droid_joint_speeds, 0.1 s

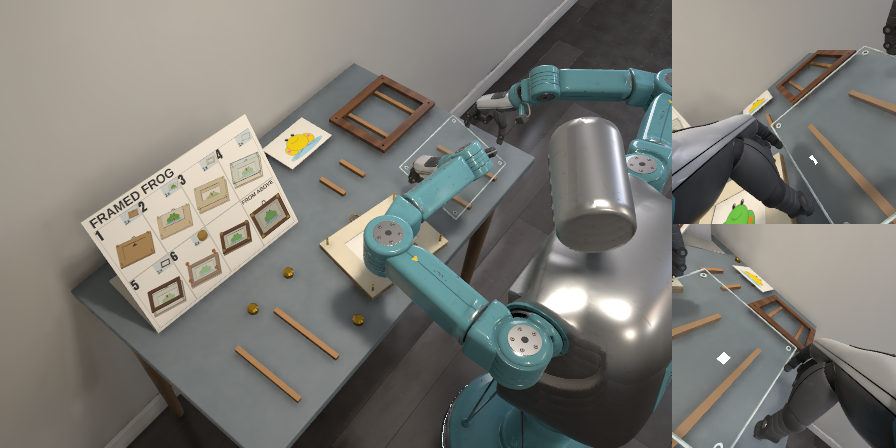R joints 94 86 -79 124 68 -60 44, 498 -359 72, 0 7 -100, 100 1 0, 55, tips 15 -1 124, 15 95 125, 6 44 74. L joints 103 -2 -89 96 52 -92 98, 501 -110 72, 0 -8 -100, -100 1 0, 55, tips 15 1 125, 12 -94 125, 6 -44 72. Torso joints 187. Base. Camera 49 778 1234, 38 -46 -80, -77 -63 -1

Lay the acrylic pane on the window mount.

[-0.20, 0.03, -0.11, -0.02, -0.15, 0.28, -0.08, 0.43, 0.000, 0.000, 0.000, 0.000, 0.000, 0.000, 0.000, 0.000, 0.000, -0.14, 0.02, -0.16, 0.00, -0.16, 0.12, -0.06, 0.42, 0.000, 0.000, 0.000, 0.000, 0.000, 0.000, 0.000, 0.000, 0.000, 0.000, 0.000, 0.000, 0.00]
